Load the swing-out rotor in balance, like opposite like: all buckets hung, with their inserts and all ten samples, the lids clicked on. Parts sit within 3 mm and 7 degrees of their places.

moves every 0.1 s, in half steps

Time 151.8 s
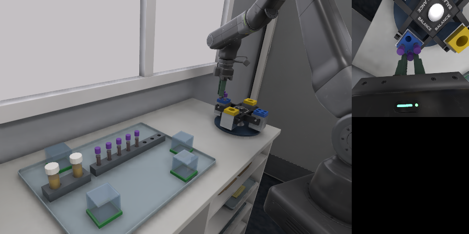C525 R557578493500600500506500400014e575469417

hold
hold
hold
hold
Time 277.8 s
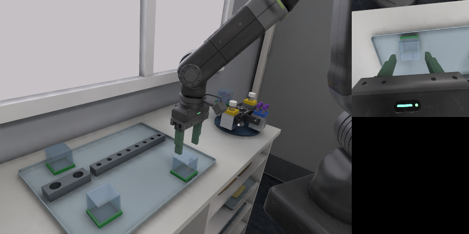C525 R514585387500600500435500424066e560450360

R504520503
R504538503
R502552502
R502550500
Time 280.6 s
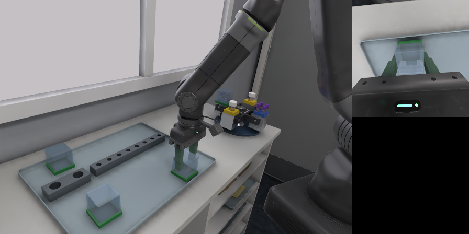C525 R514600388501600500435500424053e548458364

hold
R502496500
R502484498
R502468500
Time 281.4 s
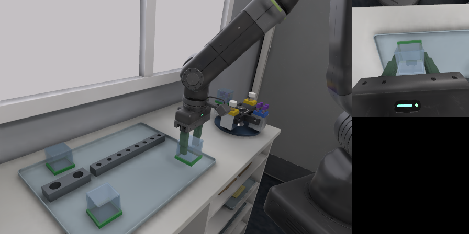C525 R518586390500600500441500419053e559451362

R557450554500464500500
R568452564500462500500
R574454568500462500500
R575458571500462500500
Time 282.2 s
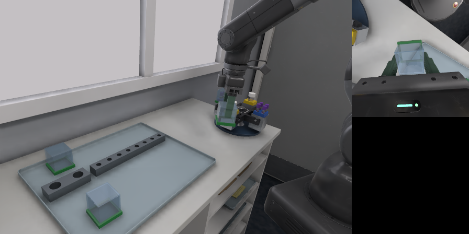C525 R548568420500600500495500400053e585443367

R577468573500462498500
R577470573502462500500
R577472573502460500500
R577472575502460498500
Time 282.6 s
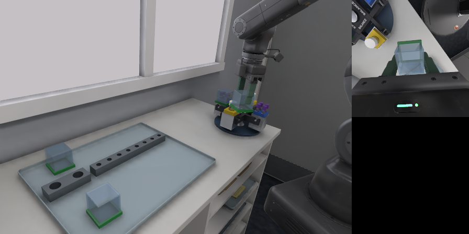C525 R565561435499600500524500403053e592442370

R577474575500462498500
R577476575500462498500
R579480577502462498500
R579484575502460498500
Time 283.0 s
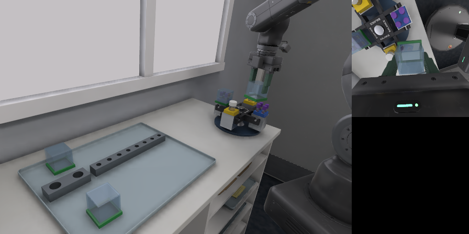C525 R582557451500600500551500414053e595443377

R573490570500460500500
R565496561500462500500
R549502545502468498500
R531504528502474498500
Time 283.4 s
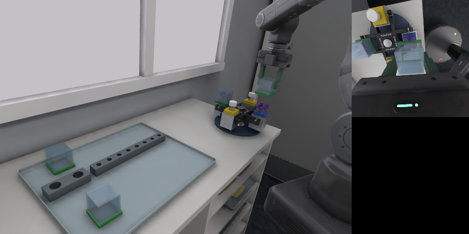C525 R594556463500600500572500430053e597446385

R512502514
R504500503500496500500
hold
hold
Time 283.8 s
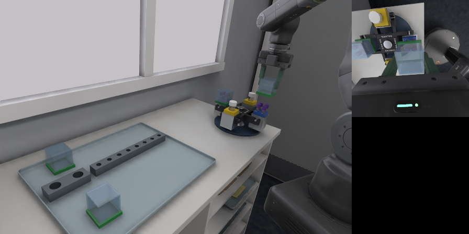C525 R595556464500600500574500433053e598446387

hold
hold
R498498498
R496498497
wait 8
R503516494502498502500
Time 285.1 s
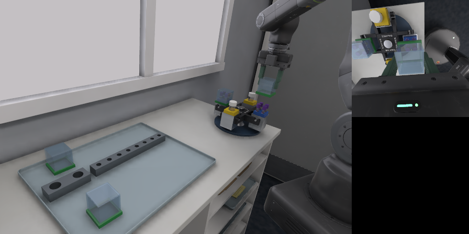C525 R595556464500600500574500433053e598446387

R505534493503498504500
R503546494
R500550498
R498552498
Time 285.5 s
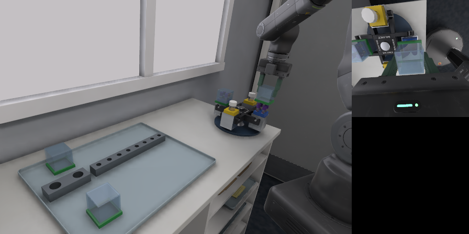C525 R595566464498600501575502434053e597448391

R500548498
R500540498
R500532498
R498522500
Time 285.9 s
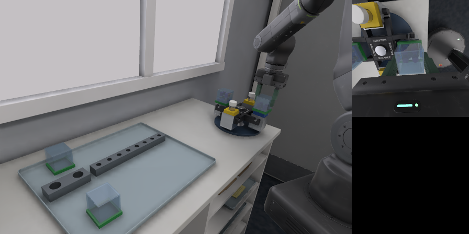C525 R595575464498600501575502434053e596451397

R500514500
R500508498
R500506498
R500508498
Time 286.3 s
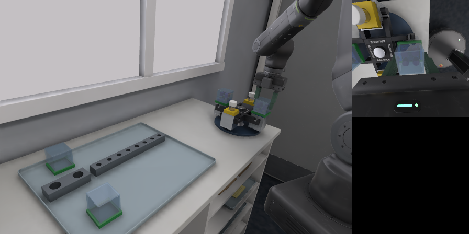C525 R595578464498600502575502434053e595452399

R500508498
hold
hold
hold
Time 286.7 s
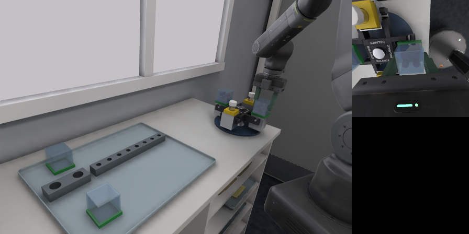C525 R595579464498600502575502434053e595452400

R498502498498500498500
R498506500499500496500
R500512500
R500518498
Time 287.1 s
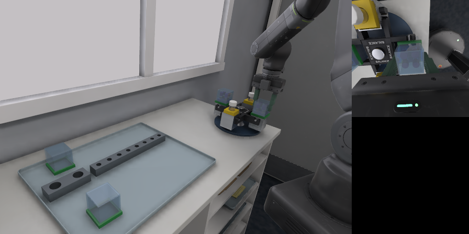C525 R595580464500600501575500434053e594453401

R500524498
R500530498
R500530498
hold
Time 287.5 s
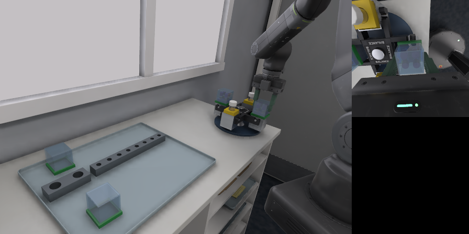C525 R595580464500600501575501434053e594453402

hold
hold
hold
hold
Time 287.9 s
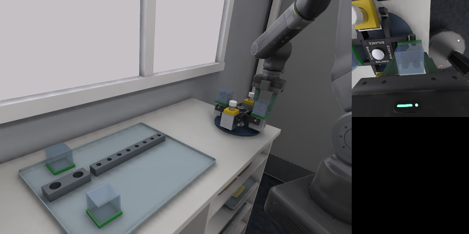C525 R595580464500600501575501434053e594453402

hold
hold
hold
hold
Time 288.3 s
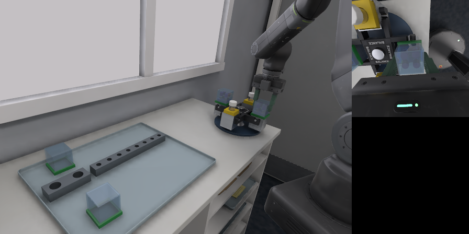C525 R595580464500600501575501434053e594453402

hold
hold
hold
hold
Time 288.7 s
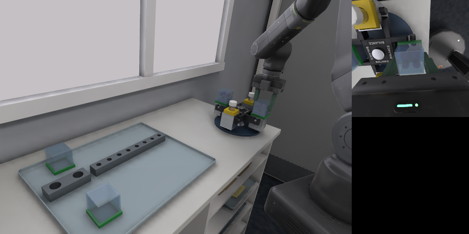C525 R595580464500600501575501434053e594453402

hold
hold
hold
hold
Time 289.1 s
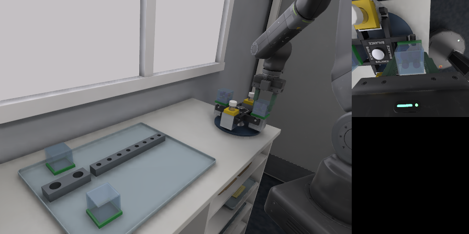C525 R595580464500600501575501434053e594453402

R500528498
R500518498
R500506498
R500498498
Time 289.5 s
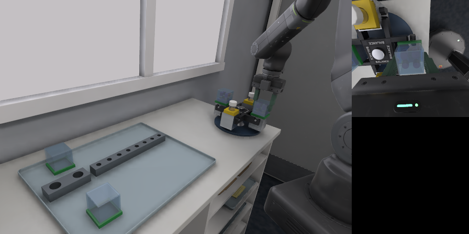C525 R595580464500600501575501434053e594453401

R500490498
hold
R500492498
hold
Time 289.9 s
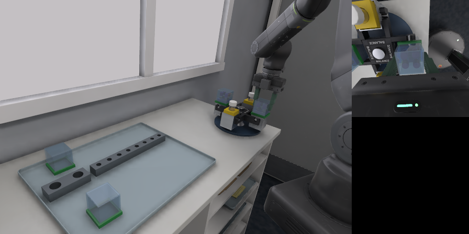C525 R595579464500600501575500434053e594452400

hold
R500500498498500500500
R500502498498498498500
R500504498
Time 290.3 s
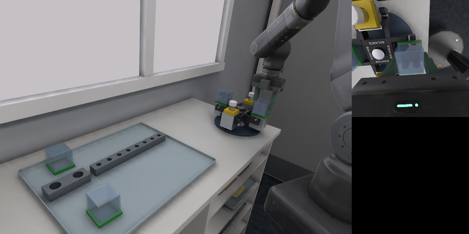C525 R595580464501600500576499434053e594453401

R500502498500496500500
hold
hold
R500498498500498500513
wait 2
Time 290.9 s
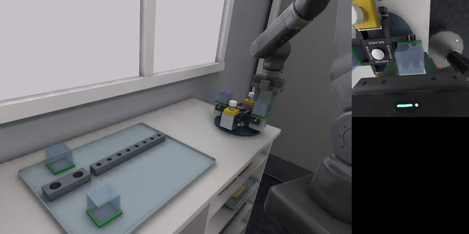C525 R595580464500600500576500435053e594453401

hold
hold
hold
hold
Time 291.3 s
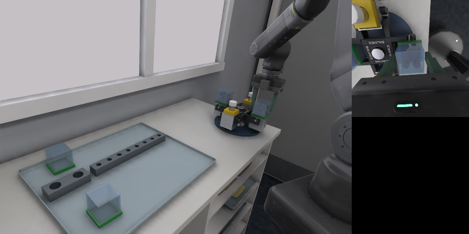C525 R595580464500600500576500435066e594453401

hold
hold
hold
hold
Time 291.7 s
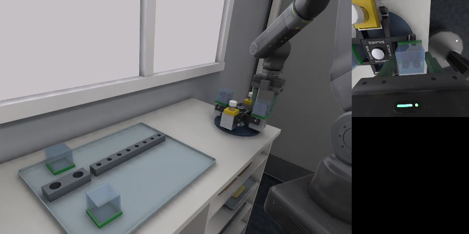C525 R595580464501600500576499435066e594453401

hold
hold
hold
hold
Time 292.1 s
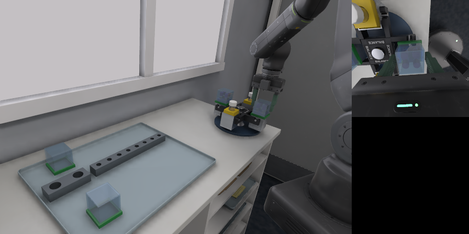C525 R595580464501600500576499435066e594453401

R500484498
R500468498
R499452496
R495446491
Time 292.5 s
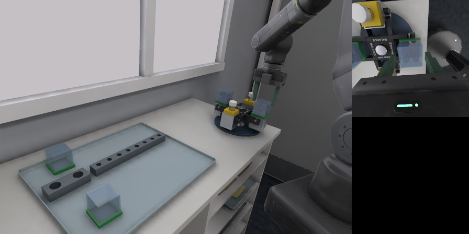C525 R595572464500600500576500435066e595451397

R479456477
R457474460
R437486441
R427492430
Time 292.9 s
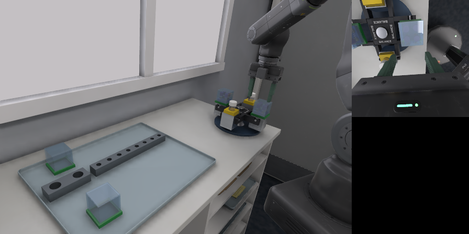C525 R584567454501600500576499435066e593447388

R421498423
R419502423
R419504425
R421504425500502500500
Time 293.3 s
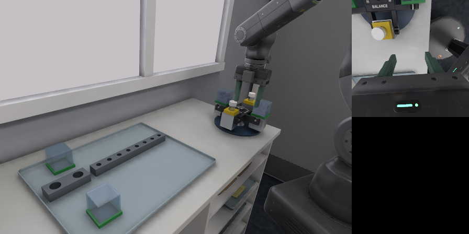C525 R567568438501600500576499435066e590444377

R421506425
R419506425
R419508427498502502500
R421510425
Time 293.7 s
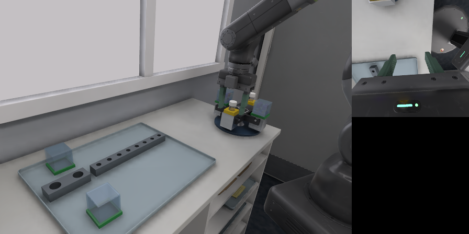C525 R549569422501600500575499434066e585443370

R421510425500502502500
R419510427500502502500
R419510427
R419512427498502502500
